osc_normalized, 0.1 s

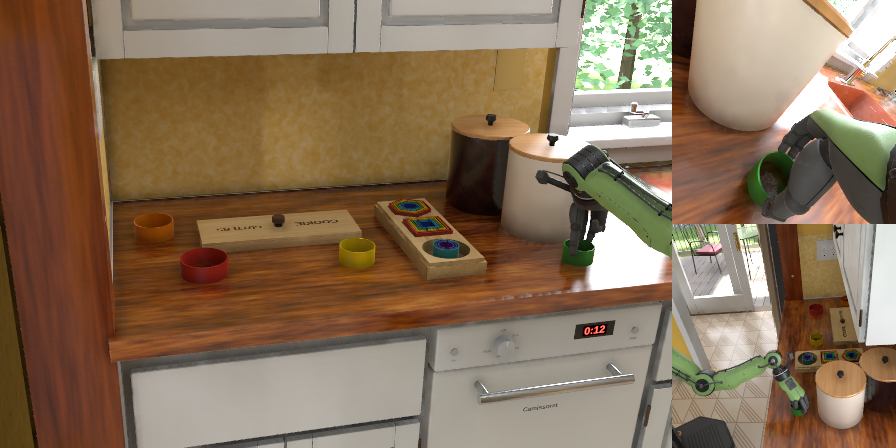R 542 -582 39, 0 0 -100, 17 -99 0, 60, tips 15 6 125, 24 80 126, 6 81 125, -10 40 66. Base. Camera -92 879 710, 61 -68 -39, -74 -68 2

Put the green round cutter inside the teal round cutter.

[0.000, 0.000, 0.000, 0.000, 0.000, 0.000, 0.12, 0.000, 0.023, -0.003, -0.001, -0.012, -0.003, 0.000, -0.009, -0.002, 0.000, 0.000, -0.010, 0.000, 0.000, 0.000]
